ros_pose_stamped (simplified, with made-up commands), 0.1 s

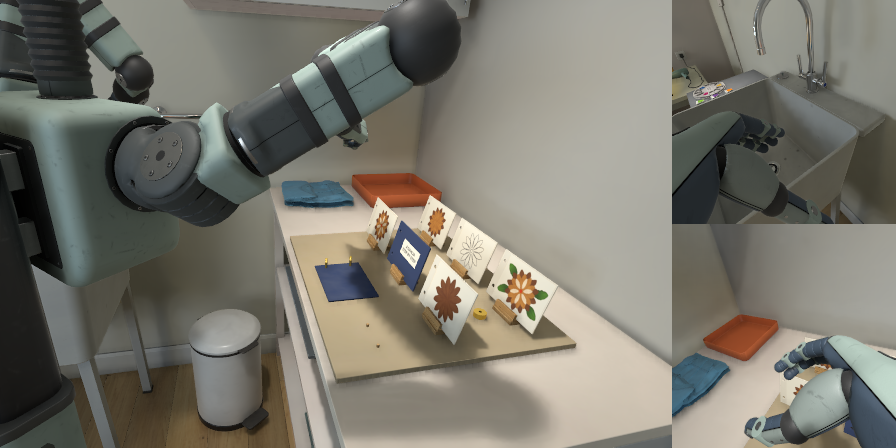R 536 -135 306, 43 70 -57, 82 -57 -9, 52, tips 13 6 105, 20 69 106, 5 72 105, -8 33 56. L 349 396 264, 53 35 -77, 55 -83 0, 81, tips 13 10 103, 18 -89 104, 3 -89 105, -11 -90 102. Base. Camera -233 -599 472, 79 48 -38, 53 -85 4
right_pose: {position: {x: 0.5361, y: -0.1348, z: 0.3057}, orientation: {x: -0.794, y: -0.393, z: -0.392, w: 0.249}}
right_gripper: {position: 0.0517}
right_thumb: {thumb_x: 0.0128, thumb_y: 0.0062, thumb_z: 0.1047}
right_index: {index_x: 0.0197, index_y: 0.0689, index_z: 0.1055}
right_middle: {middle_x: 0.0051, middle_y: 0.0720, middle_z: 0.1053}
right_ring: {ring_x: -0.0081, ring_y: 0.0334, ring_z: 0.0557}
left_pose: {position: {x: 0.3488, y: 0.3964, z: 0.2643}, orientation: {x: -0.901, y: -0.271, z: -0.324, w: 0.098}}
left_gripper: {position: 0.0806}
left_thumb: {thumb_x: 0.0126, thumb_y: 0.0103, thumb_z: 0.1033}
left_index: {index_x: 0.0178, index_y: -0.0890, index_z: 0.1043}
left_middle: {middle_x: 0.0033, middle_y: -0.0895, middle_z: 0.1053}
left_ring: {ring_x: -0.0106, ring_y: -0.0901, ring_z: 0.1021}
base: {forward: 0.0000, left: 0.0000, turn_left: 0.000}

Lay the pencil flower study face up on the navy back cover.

right_pose: {position: {x: 0.5497, y: -0.1830, z: 0.2876}, orientation: {x: -0.809, y: -0.380, z: -0.375, w: 0.247}}
right_gripper: {position: 0.0333}
right_thumb: {thumb_x: 0.0128, thumb_y: 0.0162, thumb_z: 0.1047}
right_index: {index_x: 0.0197, index_y: 0.0579, index_z: 0.1055}
right_middle: {middle_x: 0.0051, middle_y: 0.0610, middle_z: 0.1053}
right_ring: {ring_x: -0.0080, ring_y: 0.0333, ring_z: 0.0561}
left_pose: {position: {x: 0.3488, y: 0.3967, z: 0.2642}, orientation: {x: -0.901, y: -0.272, z: -0.324, w: 0.098}}
base: {forward: -0.0001, left: 0.0000, turn_left: 0.000}
